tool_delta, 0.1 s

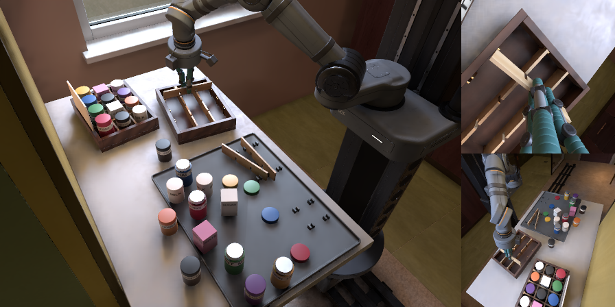R -135 705 1002, -4 97 24, -39 -24 89, 11. Camera 779, 1 72 70, 100 -2 0

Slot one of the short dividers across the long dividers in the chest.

R499499502500499500489
